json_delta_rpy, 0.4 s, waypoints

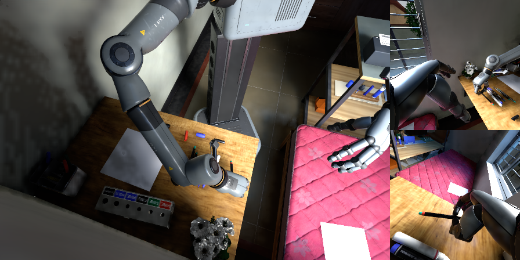R 508 -194 34, -20 6 -98, 54 84 -6, 0, tips 18 36 107, 25 57 108, 6 44 67, -13 42 59. L 522 46 265, -21 -60 -77, -83 52 -18, 96, tips 17 13 122, 29 -106 123, 6 -107 125, -18 -107 121. Base. Camera 686 -356 754, -50 10 -86, 21 98 -1

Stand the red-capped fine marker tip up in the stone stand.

{"right": {"position": {"x": 3.8, "y": -37.9, "z": 43.7}, "rotation": {"roll": -5.3, "pitch": -13.9, "yaw": -1.9}, "thumb": {"thumb_x": 0.4, "thumb_y": 1.3, "thumb_z": -0.8}, "index": {"index_x": 0.1, "index_y": -1.2, "index_z": -1.0}, "middle": {"middle_x": 0.0, "middle_y": -0.1, "middle_z": 1.3}, "ring": {"ring_x": 0.0, "ring_y": -1.0, "ring_z": 1.3}}, "left": {"position": {"x": -0.3, "y": -0.2, "z": 0.0}, "rotation": {"roll": 0.0, "pitch": 0.1, "yaw": 0.0}, "middle": {"middle_x": 0.0, "middle_y": 0.1, "middle_z": 0.0}}}
